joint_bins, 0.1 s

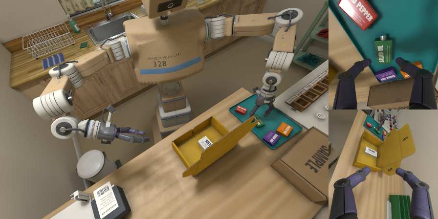R joints 105 40 -90 58 -64 55 90, 525 -198 1144, 11 86 -50, 73 28 63, 56, tips 0 -37 146, 0 36 147. L joints 111 54 -122 102 -63 -3 50, 441 390 908, 24 1 -97, -5 100 0, 54, tips 0 36 146, 0 -34 146. Torso joints 498. Base. Camera 783 -116 1609, -60 3 -80, 19 97 -12

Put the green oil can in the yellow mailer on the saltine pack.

128 128 128 128 128 128 128 114 128 128 128 128 128 128 122 128 127 126 133 125 127 114 128 129 128 128 128 128 128 128 128 128
